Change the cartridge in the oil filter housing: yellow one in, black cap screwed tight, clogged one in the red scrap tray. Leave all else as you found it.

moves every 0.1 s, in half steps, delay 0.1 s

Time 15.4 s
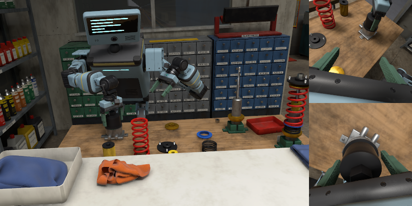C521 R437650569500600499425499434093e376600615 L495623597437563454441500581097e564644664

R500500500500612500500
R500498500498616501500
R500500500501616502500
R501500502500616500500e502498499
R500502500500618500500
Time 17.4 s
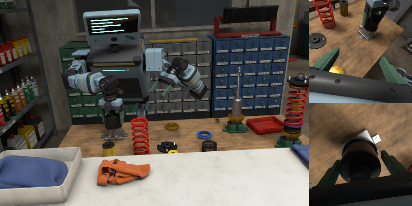C521 R437650569501600500596499470093e375602615 L495623597437563454441500581097e564644663

R500500500500568500460e500498500
R500500500500524500460
R502500499500504500460
R502500499500492500490
R502498499500452500490
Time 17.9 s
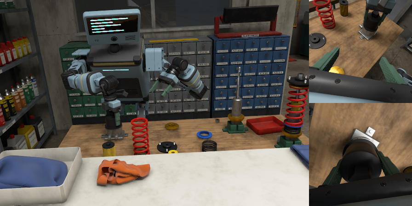C521 R437650569501600500568500427075e375602615 L495623597437563454441500581097e564644664

R502498499500410500490
R502498499500390500500e503494501
R502498499499386498500
R502498499499384498500
R502498499501384497500e502496499
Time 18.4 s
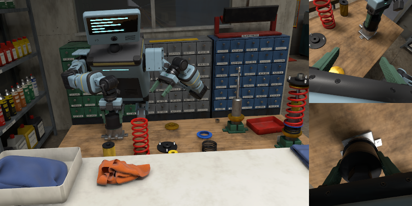C521 R437650569500600500600500503075e376602615 L495623597437563454441500581097e564644664

R502498499501384497500
R502498499502386499500
R502498499502386499500e500492500
R502498499503384498500
R502498499503384498500
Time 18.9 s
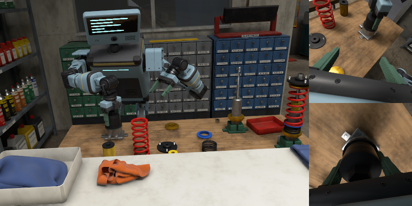C521 R437650569499600500547501588075e376601615 L495623597437563454441500581097e564644664

R502498499503386498500
R503498501503386498500e503494501
R503498501504384499500
R503498501504384499500
R503498501504386499500
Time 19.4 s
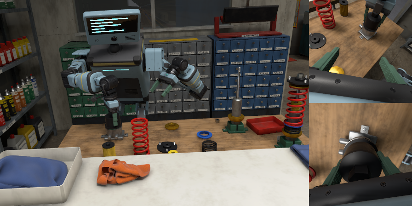C521 R437649569500600499447501585075e375600615 L495623597437563454441500581097e564644664

R503498501504386499500e507494500
R503498501503386501500
R501498502503386501500
R501498502503384501500
R501498502501384502500e508492497
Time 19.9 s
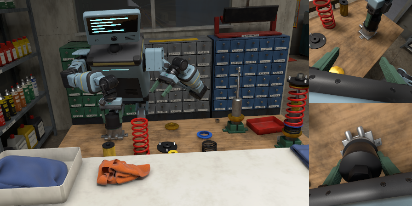C521 R437649569500600499400500497075e375600615 L495623597437563454441500581097e564644664

R500498500501394502500
R500498500501434502500
R500498500501474502500
hold
hold
